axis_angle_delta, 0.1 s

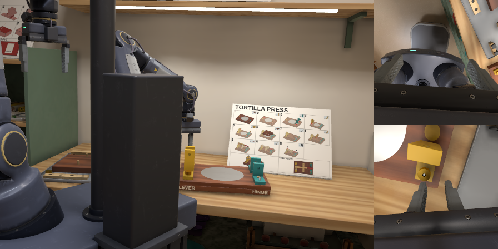R 194 -561 98, 0 0 -100, 59 81 0, 30. L 304 -53 403, 0 0 -100, 0 -100 0, 110. Base. Camera -648 466 436, 62 -76 -17, -77 -64 4

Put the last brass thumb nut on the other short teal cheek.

right position: 0.4 0.0 0.2; rotation: 0.01 0.01 1.00 9.5
left position: 0.0 0.0 0.0; rotation: -0.24 -0.97 -0.01 0.1
